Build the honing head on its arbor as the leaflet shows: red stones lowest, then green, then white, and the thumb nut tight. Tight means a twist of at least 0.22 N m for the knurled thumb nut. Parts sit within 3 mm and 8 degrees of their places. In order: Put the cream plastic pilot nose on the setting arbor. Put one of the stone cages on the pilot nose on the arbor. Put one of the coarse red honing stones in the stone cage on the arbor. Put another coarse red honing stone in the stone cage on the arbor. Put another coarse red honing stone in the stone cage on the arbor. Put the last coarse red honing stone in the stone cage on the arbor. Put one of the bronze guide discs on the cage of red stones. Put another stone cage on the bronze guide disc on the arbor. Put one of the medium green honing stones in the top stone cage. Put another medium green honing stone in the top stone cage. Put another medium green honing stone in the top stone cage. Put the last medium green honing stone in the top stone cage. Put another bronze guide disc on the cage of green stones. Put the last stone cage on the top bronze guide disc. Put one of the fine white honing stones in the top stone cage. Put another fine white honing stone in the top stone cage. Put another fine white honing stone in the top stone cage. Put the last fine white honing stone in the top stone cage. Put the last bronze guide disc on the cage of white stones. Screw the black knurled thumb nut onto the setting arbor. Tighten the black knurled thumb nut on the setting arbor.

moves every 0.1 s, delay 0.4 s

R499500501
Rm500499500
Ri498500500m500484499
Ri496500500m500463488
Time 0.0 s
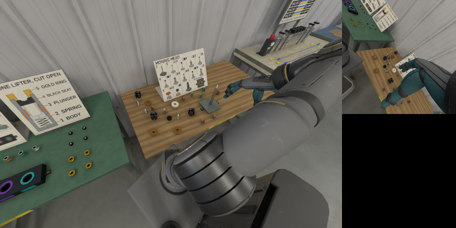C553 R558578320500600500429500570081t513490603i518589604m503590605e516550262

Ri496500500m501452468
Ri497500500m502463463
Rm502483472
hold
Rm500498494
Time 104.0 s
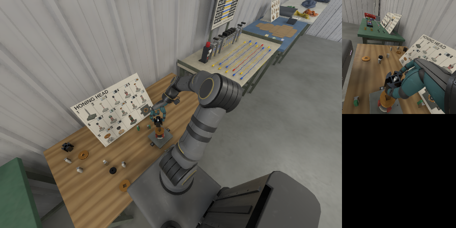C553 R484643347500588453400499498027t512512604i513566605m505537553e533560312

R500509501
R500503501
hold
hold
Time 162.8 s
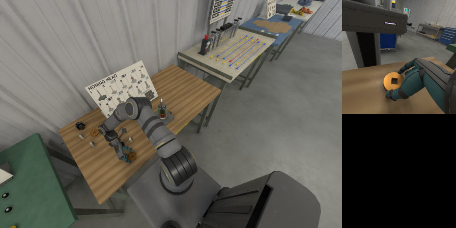C553 R442689314559580502502500400034t513507605i513570606m506538553e468600331

R480457526500527502500
R473456536500537504500
R472457545501543505500
R477459551502546505500
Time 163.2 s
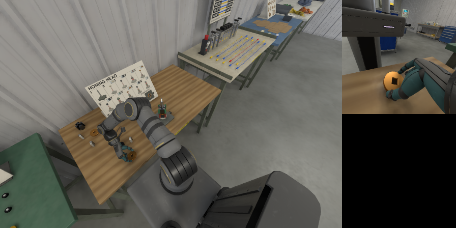C553 R442686314561579500500500400034t512507605i513570606m506538553e469598331

R490461558502546504500
R504464565503546504500
R518466570503544503500
R526467572504544503500
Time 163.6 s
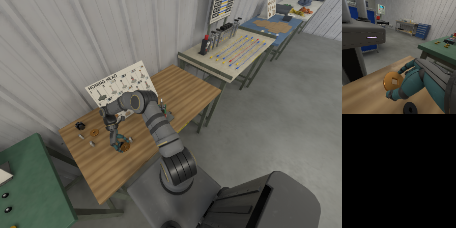C553 R434671324554582479463500407034t512507605i513570606m506538553e477592334

R533467571504543502500
R539467568504543502500
R546467564504543501500
R551468559505543500500
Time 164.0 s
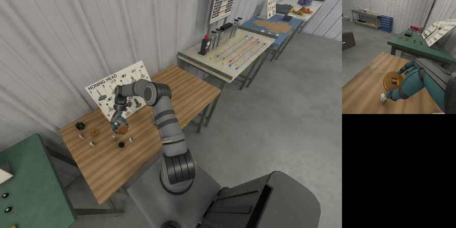C553 R432658345531585457419500441034t512507605i513570606m506538553e491585338

R555468555505543499500
R556470549505543499500
R557473536504544499500
R557478520504545498500
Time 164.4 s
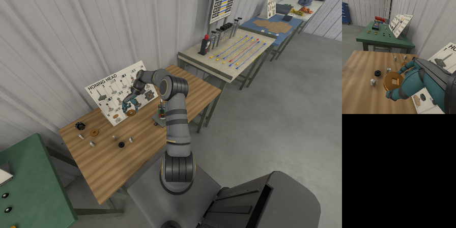C553 R444647369505588452401500489034t512507605i513570606m506538553e506577336

R557483503504546497500
R554488492504546496500
R548495487503541496500
R539502488502533496500
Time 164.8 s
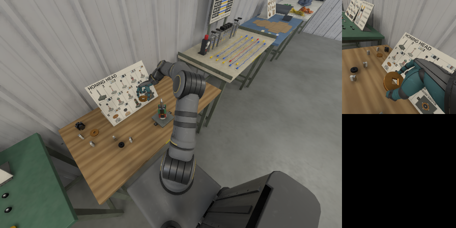C553 R462637386482590460408500540034t512507605i513570606m506538553e517567327

R525508492501521498500
R513509496500511499500
R504507498
R501503500499501499500
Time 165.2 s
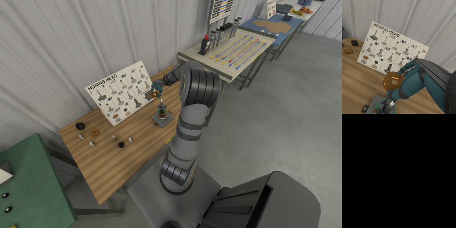C553 R480632387468592479443499582034t512507605i513570606m506538553e518553308

hold
hold
hold
hold
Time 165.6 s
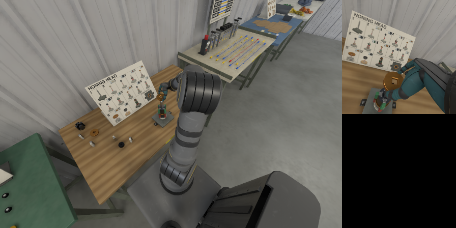C553 R487635385466593486460499592034t512507605i513570606m506538553e516551302

hold
hold
hold
R499504500501500499500
R498510500501500498500
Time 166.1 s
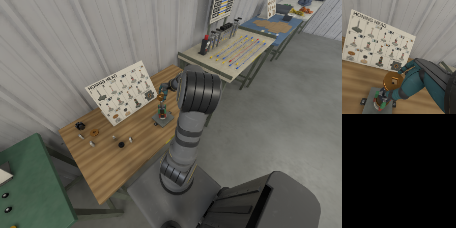C553 R487635385467593485460500592034t512507605i513570606m506538553e516551302

R498519500501500497500
R499524500
R500525500
R500523501e514508513
R500528501e517511516
R500534500e520515519
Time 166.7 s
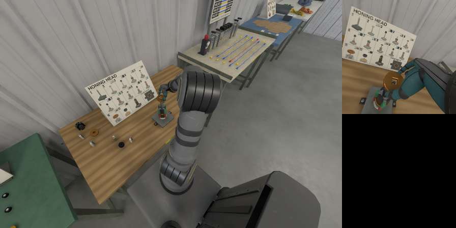C553 R487638385469594486460500592034t512507605i513570606m506538553e517551303

R499532500e517515518
R499523500e512512513
R499512500e507506507
Re503503503
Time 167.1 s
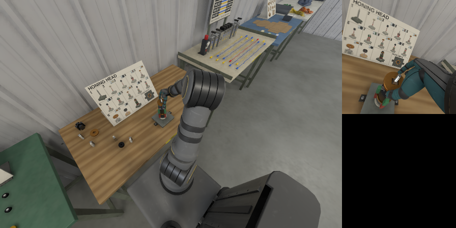C553 R487647385470594486460500592034t512507605i513570606m506538553e521554308

hold
hold
Rt500507500i500493500
R500501500t500499500i500499500
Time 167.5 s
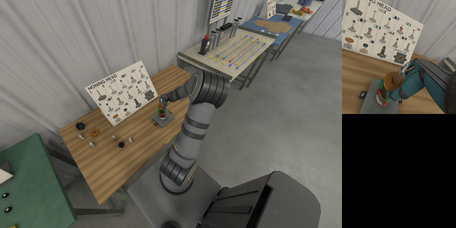C553 R487656385470594486460500592034t512507605i513570606m506538553e526558313

Ri500501500
Rt500498500i500502500
R500500501t500498500i500502500
R500498501t500497500i500502500
R502494502t500495500i500506500m500499503
R505488502i500506500m500500505
R509478505500499500500
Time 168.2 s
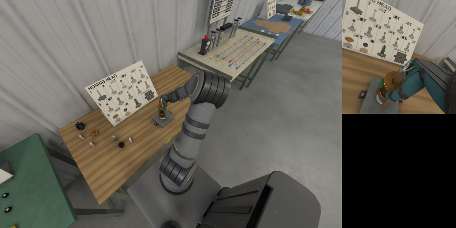C553 R487657385470594487460500592038t512505605i513572606m506538553e526559313

R510469506500498500500m499500505
R498463503500495500500m499499504
R480464497500493500500m500499504
R455473489500491500500
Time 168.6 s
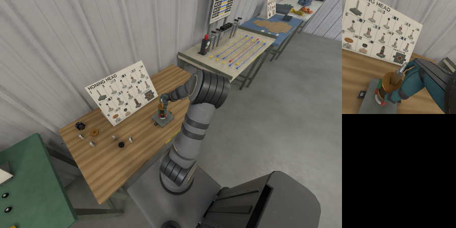C553 R488654385470594487460500592045t512500605i513578606m506537556e526558313

R437487483500491500500
R431505480500492500500
R435518481500494500500
R451524485
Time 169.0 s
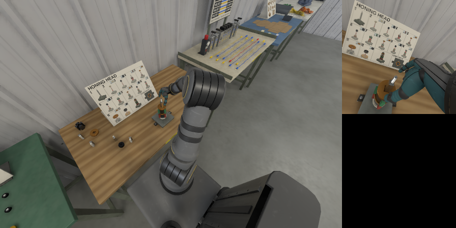C553 R486642386470594485455500589046t512499605i513579606m505537561e520554308

R467523490
R483515495
hold
R498501500
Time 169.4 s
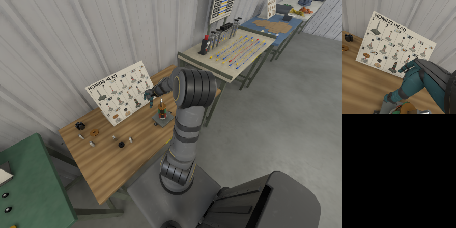C553 R464644379472594482447500585046t512500605i513579606m506537562e515553307

hold
hold
B501500500
B509503500
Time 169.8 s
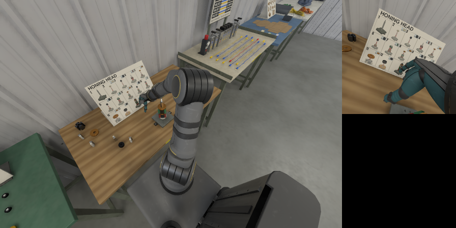C553 R457649377472594482447500585046t512500605i513579606m506537562e514555312

B523507500
B539512500
B548514500
B549515500
B541512499
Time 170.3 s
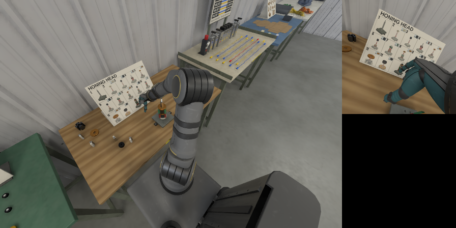C553 R457648377472594482447500585046t512500605i513579606m506537562e513555312

B527508499
hold
hold
hold
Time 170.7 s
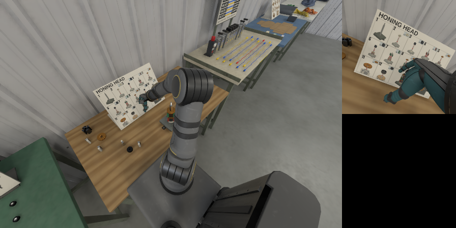C553 R458649377472594482447500585046t512500605i513579606m506537562e515555311

hold
hold
R492502494500498500500
R484504486500495500500
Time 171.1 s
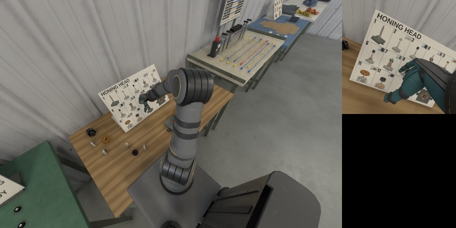C553 R458649377472594482447500585046t512500605i513579606m506537562e515555311

R468509474500489500500
R455513464500485499500
R443515458500483499500
R437516457501484499500
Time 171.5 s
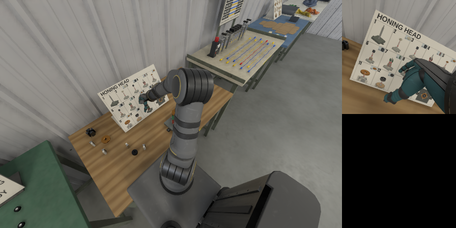C553 R457649377472594482446500584046t512500605i513579606m506537562e514555312

R431516461501485500500
R428516467500487500500
R425516474500488500500
R423516481500489500500
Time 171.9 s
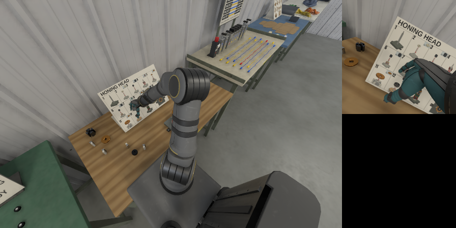C553 R444653366476595478434500575046t512500605i513579606m506537562e512556314

R421517489501490500500
R420517496501491500500
R421519503501494500500
R423520509501496501500
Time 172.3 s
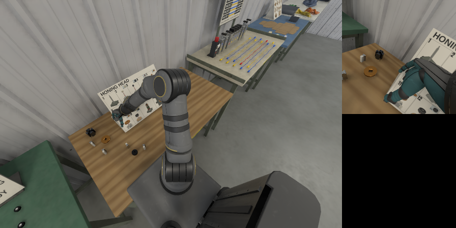C553 R419658353480595475422501563046t512500605i513579606m506537562e499561321

R431523511
R442525510501500501500
R461523505
R477518502
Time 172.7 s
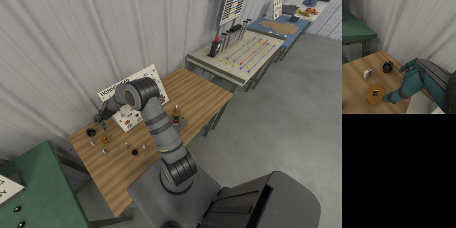C553 R392665350484595473416501554046t512500605i513579606m506537562e476571321

R491510501
hold
hold
hold
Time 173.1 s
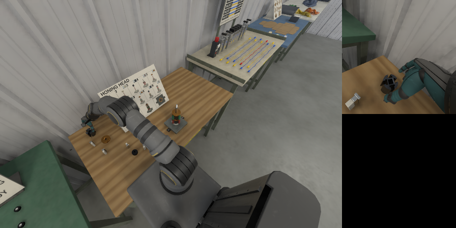C553 R371673353485595473415501552046t512500605i513579606m506537562e459589318

hold
hold
hold
hold
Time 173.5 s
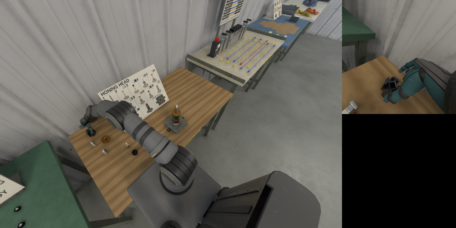C553 R369676353484595474415500553046t512500605i513579606m506537562e457593318

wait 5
R501509501t500504500i500496500
R502517501
R502521501
R501516501t500504500i500497500
Ri500496500
R500504500t500503500
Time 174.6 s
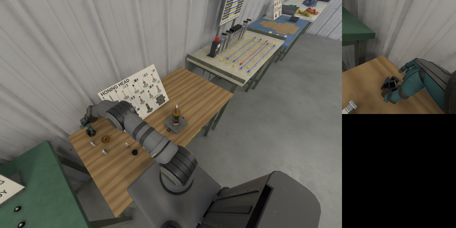C553 R369678353484595474415500553043t512501605i513577606m506537562e457593318

Rt500503500i500496500
R500500500t500503500i500496500
Rt500503500i500496500
Rt500503500i500496500
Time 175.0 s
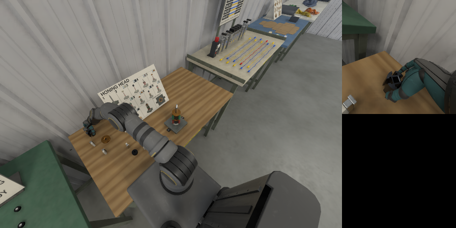C553 R369683353484595474415500553037t512505605i513573606m506537562e457597319

Rt500503500i500495500
Rt500504500i500500499
Ri500497500
Rt501511499i501488498m500500498
Rt502519497i502480496m500500497
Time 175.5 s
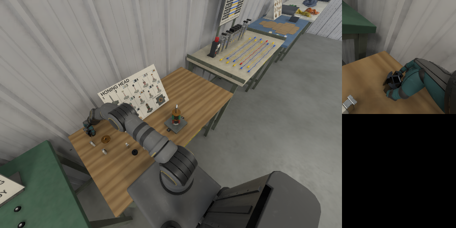C553 R369683353484595474415500553030t512509605i513567606m506537562e457598319

R501498501t502521496i503478495
R501492500t502523496i503477495m500500497
R503485500i502477495m500500497
R511474499500499500500
R523467497500497500500t502523495m500500497
R541465494500495500500
R557467491499493500500
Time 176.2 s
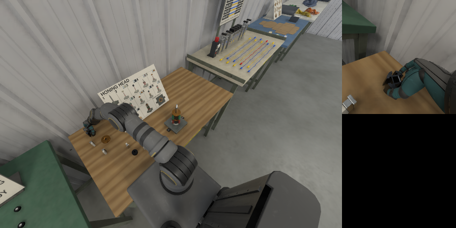C553 R369683353484595474415500553027t512511605i514566605m506537559e457597319

R570470489499492500500m500500498
R575471489499491500500e561454507
R577472490500491500500
R577473493500491499500
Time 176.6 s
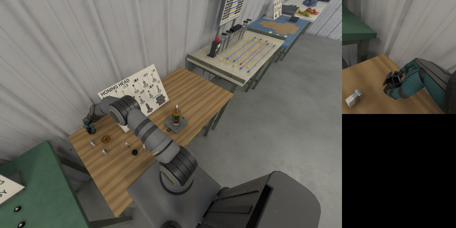C553 R375673352484595474414500551027t512511605i512565605m506537556e463586321

R578473496499491499500m500501499
R578473500499490499500
R578473502499490499500
R577472505499490500500
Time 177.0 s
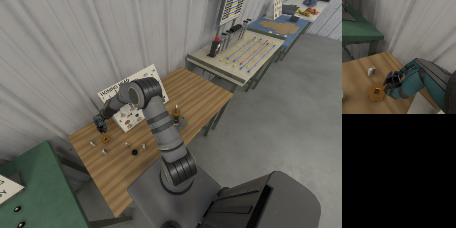C553 R400663349486595472410499543027t512511604i512565605m506537554e484569324

R576472508499491500500
R576472511499491500500
R575473515499491499500
R575473517498490499500
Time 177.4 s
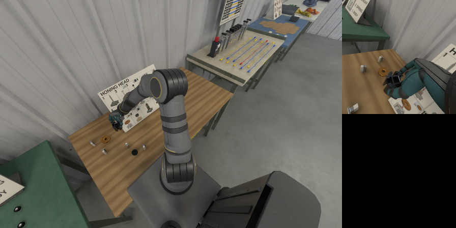C553 R426654348490595472405499533028t512511604i512566605m506538553e501558318

R575473521498490499500
R574472523499490500500
R573472527499491500500
R572473529499491500500
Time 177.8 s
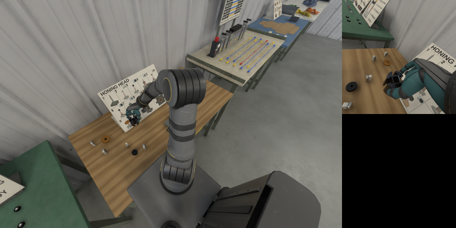C553 R453645351492595471403499523028t512511604i512566605m506538553e510552308

R571474532499491499500t500523496
R569476532500492499500
R560482529500493499500
R548491523499494500500
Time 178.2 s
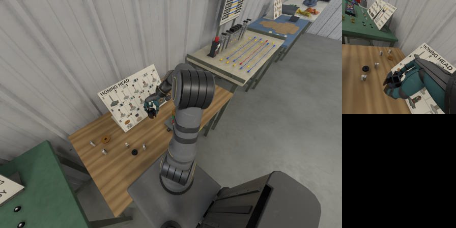C553 R478636359496595470401499511028t513511604i512566605m506538553e515552306

R531500515
R516505508
R506505503500499499500t503523495
hold
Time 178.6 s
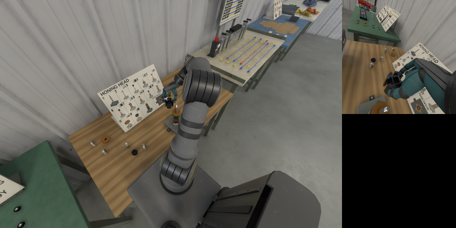C553 R501627369499595469400500502028t511511605i512565605m506538553e521557313

hold
hold
R499499500
hold
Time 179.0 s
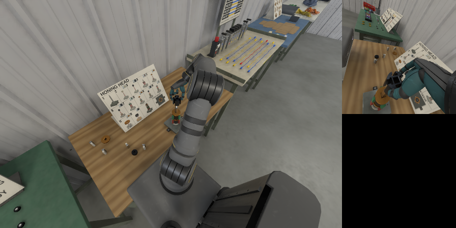C553 R510628373500595468400500498028t510511605i512565605m506538553e525561318

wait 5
R499499500
hold
hold
R498503499499501500500t504523496
R498508498498502500500
R498517498497502500500
R499523499
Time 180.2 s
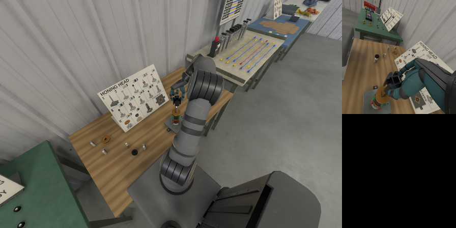C553 R510629373501595469400500498028t511511604i512565605m506538553e525561318

R499524500
R500523500
R500525500
R500530500
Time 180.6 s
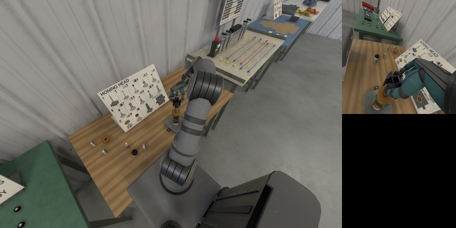C553 R509632372500594466400500500028t512511605i512565605m506538553e525562319

R499527500
R499520500
R499510500
hold
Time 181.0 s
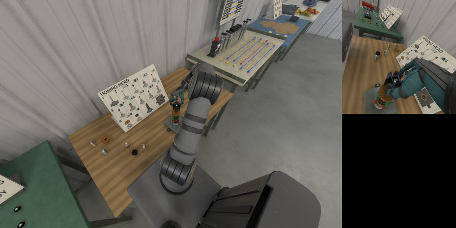C553 R509642372500594466400500500028t512511605i512565605m506538553e526564321

hold
hold
R499501499t501512498i502489498
Rt501500500i500499500
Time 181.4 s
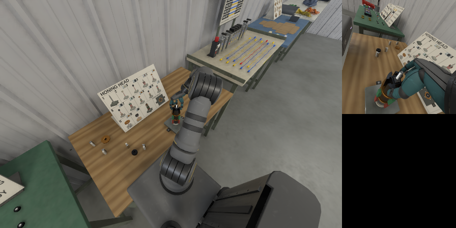C553 R509648372500594466400500500028t512511605i512565605m506538553e527567324

Rt500499500i500501500
R500500500t500499500i500502500
R500499500t500499500i500502500
Rt500498500i500503500
Rt501493500i500508500m500499503
Rt501492500i500510500m500500505
Rt501494500m500500505
Ri501503500m500500505
Rt500503500i500497500m500499505
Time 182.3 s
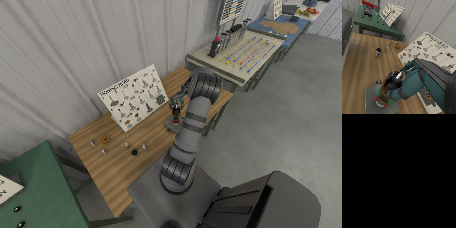C553 R509649372500594466400500500033t512508605i512568605m506538553e527567324

R499496503t500509500i500491500
R499490506t500512500i500488500
R497481513t500511500i500489500
R493476518t500509500i500490500
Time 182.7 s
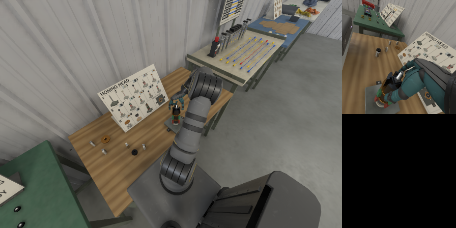C553 R509648372500594466400500500044t513500605i512578605m506537558e527567324

R480480519t501501500i501497500
R465490515t501506499i501492499m500500499
R447504506t500508499i501490498m500500498
R434515497500499500500t500503500i500498500m500500501
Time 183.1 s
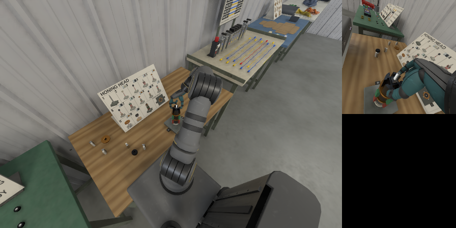C553 R509646374500594466400500500029t512510605i512567605m506536562e527567324

R428523488501496500500t500501500i500500501
R427525481502492500500t501508499i501494499m499500500
R429526474502487500500t500501500i500502500m500500501
R431526468502485501500
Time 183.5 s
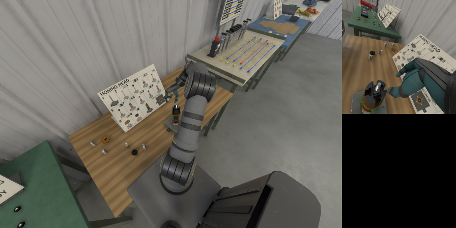C553 R499641379500594466400500500018t513517604i513557605m506536561e523568326

R434527462502483501500i499506501
R438526457503483501500
R442526452503481501500
R447525447503479501500
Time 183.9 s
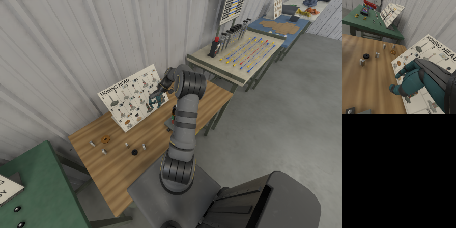C553 R474649374503594467400501492010t513522604i514554604m505536562e515568328

R451525442503476502500
R456525440503473502500
R464526443503474502500
R472527452503478502500
